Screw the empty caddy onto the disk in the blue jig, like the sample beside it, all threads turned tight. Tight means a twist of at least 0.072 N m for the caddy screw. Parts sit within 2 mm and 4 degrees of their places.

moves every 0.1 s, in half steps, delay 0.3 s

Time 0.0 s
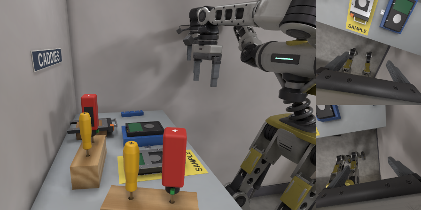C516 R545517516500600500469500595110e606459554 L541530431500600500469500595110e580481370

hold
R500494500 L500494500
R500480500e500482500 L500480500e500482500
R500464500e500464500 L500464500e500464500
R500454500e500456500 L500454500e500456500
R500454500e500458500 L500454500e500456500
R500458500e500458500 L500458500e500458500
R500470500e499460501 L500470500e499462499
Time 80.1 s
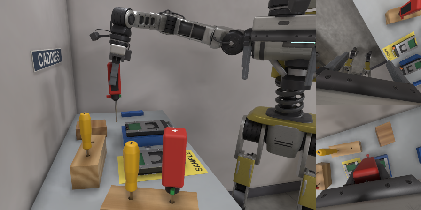C516 R460532427481598497482500598042e509473489 L563516362500600500415500553110e632467340

R460490411500504503500
R469500433499504501500
R480512459
R489510480
hold
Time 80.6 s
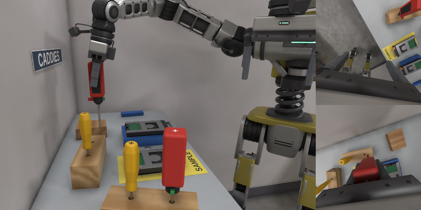C516 R449530406480598498486499599042e506463462 L564516361500600500415500553110e632467340

hold
R501498501
hold
hold
hold
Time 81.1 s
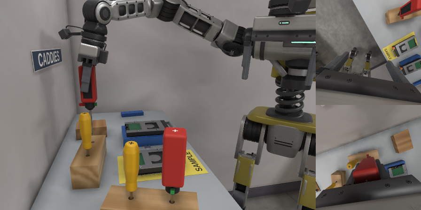C516 R447532400479598497487500599042e506465454 L564516361500600500415500553110e632467340

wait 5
R499520501
R499544501
R499554501
R500550500
R501546499
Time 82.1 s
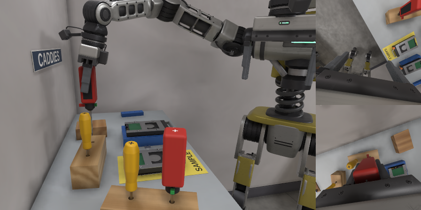C516 R447534400479598497487500599042e505465454 L564516361500600500415500553110e632467340

R503544500
R500536500
R500528500
R500518500
R500514500
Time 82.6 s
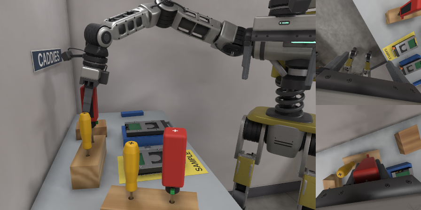C516 R447548400479598497487500599042e503471453 L564516361500600500415500553110e632467340

hold
R500500500
hold
hold
R500500500500500500528
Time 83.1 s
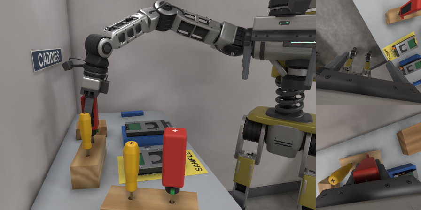C516 R446554400480598497487500599042e503473451 L564516361500600500415500553110e632467340

hold
hold
hold
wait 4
R501484501
R501456501
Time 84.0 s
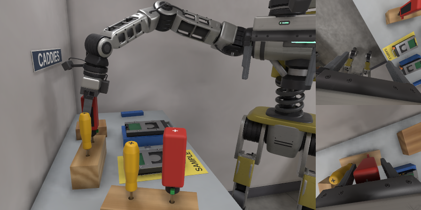C516 R446554400479598497487500599070e503473451 L564516361500600500415500553110e632467340

R500428500
R500412500
R504404502
R510404504
R529420513
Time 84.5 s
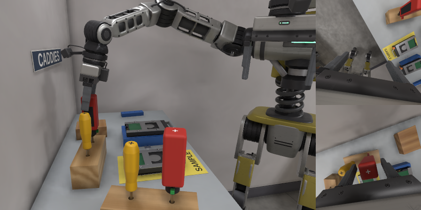C516 R446542400479598497487500599070e504470453 L564516361500600500415500553110e632467340

R556446527
R566470534e520470567
R559484530
R539494518
R517500506
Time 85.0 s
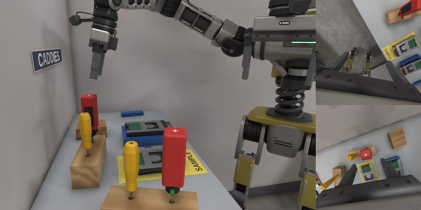C516 R455522404479598497487500599070e508460462 L564516361500600500415500553110e632467340

R504502502500500500500
hold
hold
hold
hold
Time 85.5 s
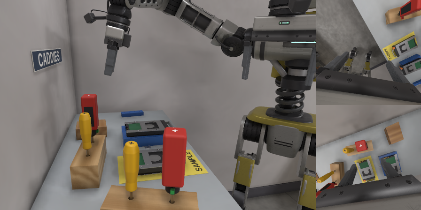C516 R462520408479598497487500599070e510457471 L564516361500600500415500553110e632467340

hold
hold
hold
hold
hold
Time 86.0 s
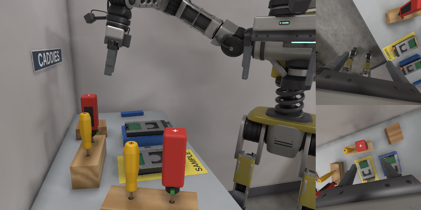C516 R462520408479598497487500599070e510457471 L564516361500600500415500553110e632467340

hold
hold
hold
hold
hold
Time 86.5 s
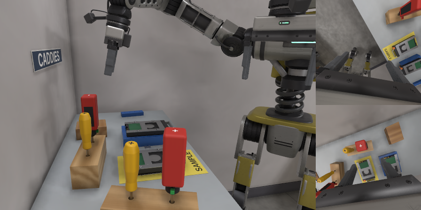C516 R462520408479598497487500599070e510457471 L564516361500600500415500553110e632467340

done
